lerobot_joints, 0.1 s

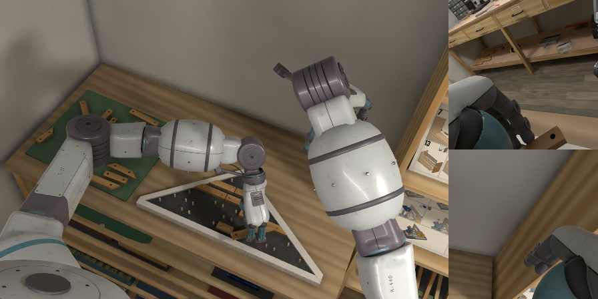R joints 109 16 -61 88 61 -107 60, 717 60 567, 0 0 -100, 100 0 0, 119, tips 21 -14 152, 30 130 154, 6 130 155. L joints 78 48 -78 92 111 -75 -75, 622 171 82, -1 0 -100, 37 93 -1, 19, tips 22 -38 153, 34 -77 155, 9 -77 155. Torso joints 554. Base. Camera 54 -342 1391, 41 48 -78, 78 -62 3
{"right_j1.pos": 108.7, "right_j2.pos": 16.1, "right_j3.pos": -60.5, "right_j4.pos": 87.8, "right_j5.pos": 60.5, "right_j6.pos": -107.3, "right_j7.pos": 59.9, "right_grip.pos": 100, "right_thumb_x.pos": 21.3, "right_thumb_y.pos": -13.6, "right_thumb_z.pos": 151.9, "right_index_x.pos": 29.9, "right_index_y.pos": 129.6, "right_index_z.pos": 153.6, "right_middle_x.pos": 5.7, "right_middle_y.pos": 130.3, "right_middle_z.pos": 154.5, "left_j1.pos": 78.1, "left_j2.pos": 48.0, "left_j3.pos": -77.7, "left_j4.pos": 91.7, "left_j5.pos": 111.5, "left_j6.pos": -74.7, "left_j7.pos": -75.2, "left_grip.pos": 16, "left_thumb_x.pos": 21.9, "left_thumb_y.pos": -37.7, "left_thumb_z.pos": 152.6, "left_index_x.pos": 33.8, "left_index_y.pos": -76.9, "left_index_z.pos": 154.8, "left_middle_x.pos": 9.1, "left_middle_y.pos": -77.1, "left_middle_z.pos": 154.6, "t1.pos": 553.9, "forward.pos": 0.0, "left.pos": 0.0, "turn_left.pos": 0.0}

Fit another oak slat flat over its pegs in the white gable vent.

{"right_j1.pos": 108.5, "right_j2.pos": 16.2, "right_j3.pos": -60.5, "right_j4.pos": 88.0, "right_j5.pos": 60.5, "right_j6.pos": -107.3, "right_j7.pos": 60.0, "right_grip.pos": 100, "right_thumb_x.pos": 21.2, "right_thumb_y.pos": -13.5, "right_thumb_z.pos": 151.9, "right_index_x.pos": 30.0, "right_index_y.pos": 129.5, "right_index_z.pos": 153.6, "right_middle_x.pos": 5.7, "right_middle_y.pos": 130.2, "right_middle_z.pos": 154.5, "left_j1.pos": 80.1, "left_j2.pos": 38.8, "left_j3.pos": -79.0, "left_j4.pos": 83.9, "left_j5.pos": 112.3, "left_j6.pos": -84.0, "left_j7.pos": -86.7, "left_grip.pos": 3, "left_thumb_x.pos": 22.4, "left_thumb_y.pos": -41.5, "left_thumb_z.pos": 151.6, "left_index_x.pos": 33.4, "left_index_y.pos": -76.0, "left_index_z.pos": 154.0, "left_middle_x.pos": 9.0, "left_middle_y.pos": -76.2, "left_middle_z.pos": 153.9, "t1.pos": 555.0, "forward.pos": 0.0, "left.pos": 0.0, "turn_left.pos": 0.0}
